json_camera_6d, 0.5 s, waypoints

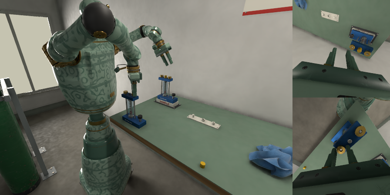R -68 -25 768, 1 93 38, -24 -37 90, 30. L 155 -235 935, 48 85 22, -60 14 78, 30. Base. Camera 467, -1 -92 -39
{"right": {"position": [-0.068, -0.025, 0.768], "rotation": [-0.970, 0.101, -0.219, -0.241, -0.365, 0.899], "gripper": 0.030}, "left": {"position": [0.155, -0.235, 0.935], "rotation": [-0.638, 0.504, -0.582, -0.605, 0.140, 0.784], "gripper": 0.030}, "base": [0.000, 0.000, 0.000]}

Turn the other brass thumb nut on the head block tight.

{"right": {"position": [-0.068, -0.025, 0.768], "rotation": [-0.948, 0.124, -0.294, -0.319, -0.357, 0.878], "gripper": 0.021}, "left": {"position": [0.155, -0.235, 0.936], "rotation": [-0.638, 0.504, -0.582, -0.605, 0.139, 0.784], "gripper": 0.030}, "base": [0.000, 0.000, 0.001]}
